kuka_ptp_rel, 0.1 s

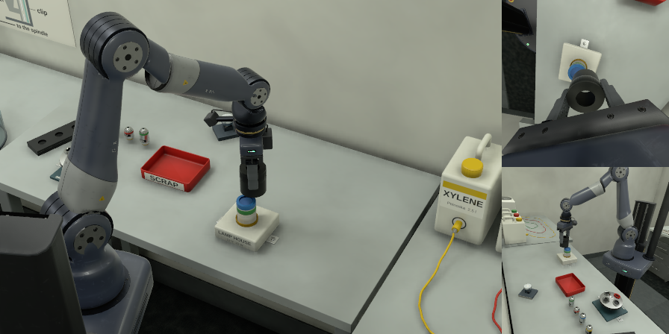R joints 47 26 95 0 59 -147, 340 -297 1003, 1 -1 -100, 98 18 0, 57. Torso joints 529. Base. Camera -1058 -537 2150, 77 13 -62, 15 -99 -3

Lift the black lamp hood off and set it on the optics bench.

PTP_REL {A1 -0.46, A2 3.31, A3 -3.40, A4 -0.10, A5 0.04, A6 11.32}
GRIP(47.2)
